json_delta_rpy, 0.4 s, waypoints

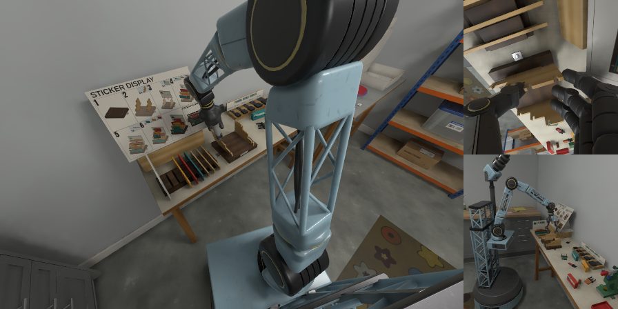R 643 84 982, 14 -21 -97, 99 5 13, 44, tips 0 -38 175, 30 44 179, 0 30 177, -30 30 177. Base. Camera 16 182 1508, 65 -18 -74, -27 -96 0

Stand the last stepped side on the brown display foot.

{"arm": {"position": {"x": 4.5, "y": -9.5, "z": -2.5}, "rotation": {"roll": 5.3, "pitch": 2.0, "yaw": 0.1}, "grip": 0.20, "thumb": {"thumb_x": 0.0, "thumb_y": 10.0, "thumb_z": -2.1}, "index": {"index_x": 0.0, "index_y": -16.1, "index_z": -2.2}, "middle": {"middle_x": 0.0, "middle_y": 0.6, "middle_z": -0.3}, "ring": {"ring_x": 0.0, "ring_y": 0.4, "ring_z": -0.4}}, "base": {"forward": -0.1, "left": 0.0, "turn_left": 0.0}}
